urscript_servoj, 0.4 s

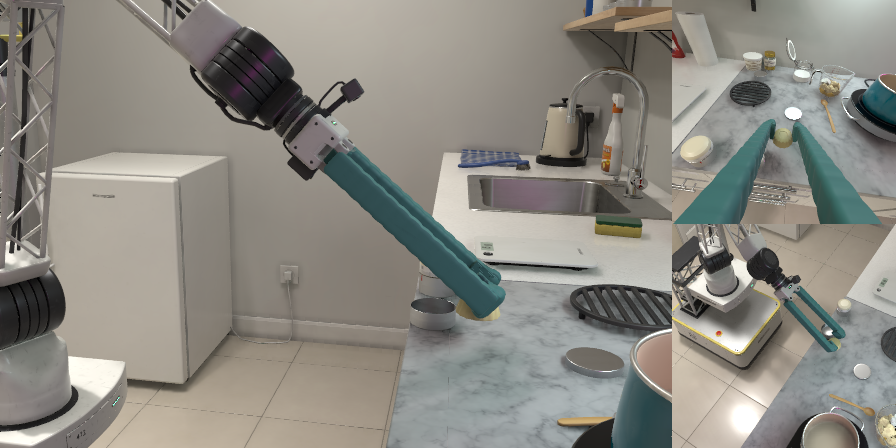R joints 24 11 110 57 23 107, 954 -261 85, 76 1 -65, 2 -100 1, 45. Torso joints 169. Camera 913 -1104 374, -17 95 -24, 98 18 1
servoj([0.4268, 0.1863, 1.9244, 0.9961, 0.3969, 1.8726])
rq_move(195)
set_torso([0.169])

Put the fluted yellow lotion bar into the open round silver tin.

servoj([0.3832, 0.1260, 1.9561, 0.7682, 0.4628, 2.0876])
rq_move(208)
